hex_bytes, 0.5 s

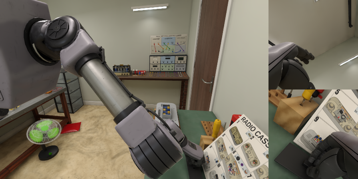R 257 566 480, 5 100 -1, 98 -5 -20, 7, tips 15 41 124, 22 62 125, 5 62 125, -11 40 62, -27 38 56. L -608 209 745, 31 16 94, 1 98 -18, 96, tips 15 12 123, 26 -105 124, 5 -106 125, -16 -106 122, -40 -102 103. Base. Camera 590, -1 35 94, 100 4 0

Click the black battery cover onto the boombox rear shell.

8077DB71D800800800FFF8008008008008008008008008007FF80D7D57FF80D7E1800800800800800800000800800800800800800800800800800800800800800800800800800
